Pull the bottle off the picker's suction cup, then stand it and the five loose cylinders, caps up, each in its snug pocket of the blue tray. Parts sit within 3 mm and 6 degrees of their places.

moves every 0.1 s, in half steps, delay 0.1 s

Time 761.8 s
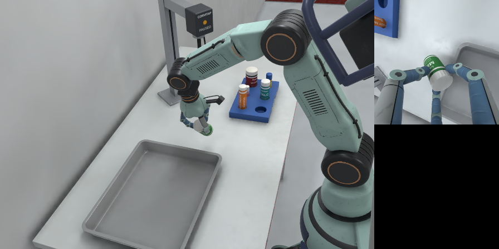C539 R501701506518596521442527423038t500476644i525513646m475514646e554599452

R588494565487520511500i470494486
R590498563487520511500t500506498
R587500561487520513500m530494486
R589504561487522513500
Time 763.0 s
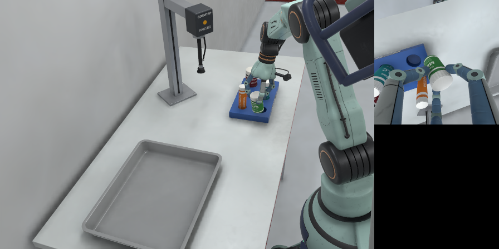C539 R555705545479597488412476460038t500476644i525514646m475514646e575602479

R528524552496516520500
R515520537497512516500
R506512520
R501504506500502502500
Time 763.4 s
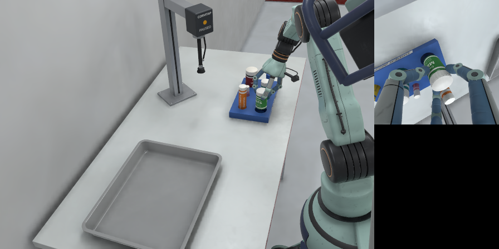C539 R561711557462592487413460472038t500476645i525514646m475514646e581609491

hold
hold
R500510498
R500518498
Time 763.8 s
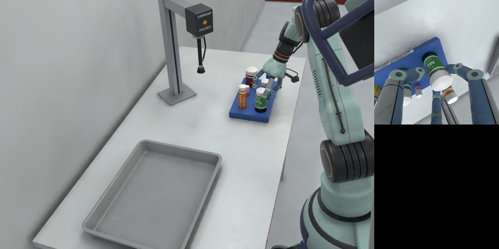C539 R561711557462592488413460473038t500476645i525514646m475514646e581609492

R500518500i469495485
R500514500
R500512500
R500512500
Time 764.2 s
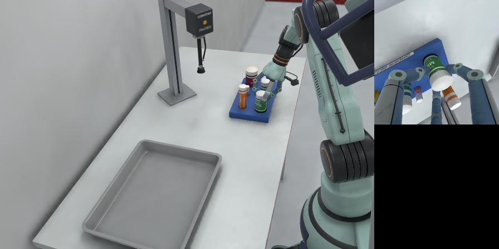C539 R561714557462592488413460473038t500476645i525514646m475514646e581610493

R500514498
R500516498
R500518500
R500516500t500503499
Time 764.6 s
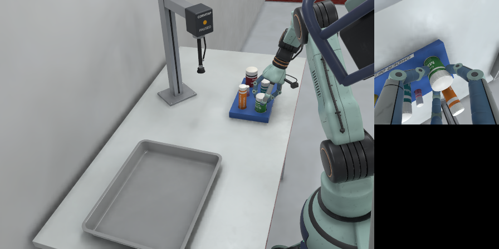C539 R561718557462592488413460473038t500476645i525514646m475514646e581612495

R500510500
hold
hold
hold
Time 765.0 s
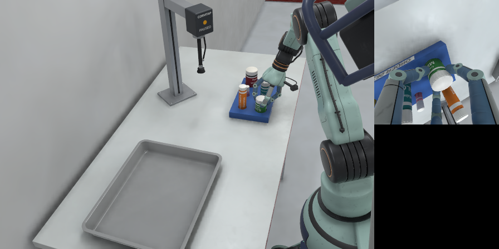C539 R561720557462592488413460473039t500476645i525514646m475514646e581612495

Rt500502499i485495494m515495494
Rt500501500i499500500m501500500
Rt500498500i502501500m498501500
Rt500496500i503502500m497502500
Rt500490501i506504500m495504500
Rt500490501i506505500m494505500
